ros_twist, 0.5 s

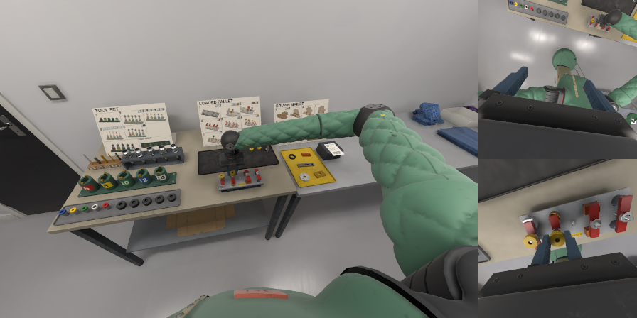R 667 -73 106, 0 0 -100, -2 -100 0, 28. L 420 263 870, 0 0 -100, 0 -100 0, 110. Base. Head -10 45. Camera 142 -12 739, 69 -12 -71, -17 -98 0

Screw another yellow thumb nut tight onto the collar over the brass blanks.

right_twist: {linear: {x: -0.001, y: 0.001, z: -0.009}, angular: {x: -0.01, y: 0.00, z: -0.71}}
right_gripper: {position: 0.000}
left_twist: {linear: {x: 0.000, y: 0.000, z: 0.000}, angular: {x: 0.00, y: 0.00, z: 0.00}}
left_gripper: {position: 0.110}
cmd_vel: {linear: {x: 0.000, y: 0.000}, angular: {z: 0.000}}
head: {pan: 0.00, tilt: 0.00}
